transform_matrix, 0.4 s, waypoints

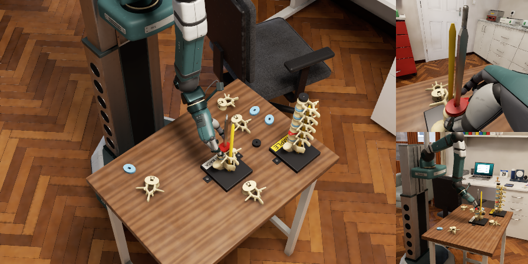R 528 -61 882, 43 37 -82, 66 -75 0, 34, tips 15 13 124, 15 81 125, 6 44 74. Base. Camera 1213 -777 2183, -47 42 -78, 66 75 0
matrix: 0.617 0.657 0.433 0.528 0.539 -0.754 0.375 -0.061 0.573 0.002 -0.820 0.882; gripper: 0.034; thumb: 0.015 0.013 0.124; index: 0.015 0.081 0.125; middle: 0.006 0.044 0.074
base: 0.000 0.000 0.000

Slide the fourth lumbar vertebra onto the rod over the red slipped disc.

matrix: 0.619 0.660 0.425 0.521 0.545 -0.751 0.373 -0.067 0.566 0.001 -0.825 0.896; thumb: 0.015 0.014 0.124
base: 0.000 0.000 0.001
